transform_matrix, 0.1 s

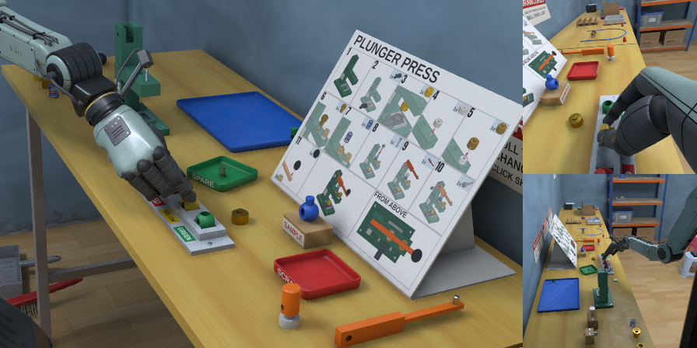R 123 -701 50, 52 -38 -77, -60 -80 0, 1, tips 20 41 148, 22 69 150, 8 54 76, -13 51 67. Camera -740 -1565 623, 71 58 -40, 65 -75 6
matrix: 0.613 -0.596 0.518 0.123 -0.457 -0.803 -0.383 -0.701 0.644 -0.002 -0.765 0.050; gripper: 0.001; thumb: 0.020 0.041 0.148; index: 0.022 0.069 0.150; middle: 0.008 0.054 0.076; ring: -0.013 0.051 0.067

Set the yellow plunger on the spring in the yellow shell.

matrix: 0.614 -0.596 0.518 0.124 -0.460 -0.803 -0.379 -0.700 0.642 -0.005 -0.767 0.046; gripper: 0.000; thumb: 0.020 0.046 0.147; index: 0.022 0.065 0.149
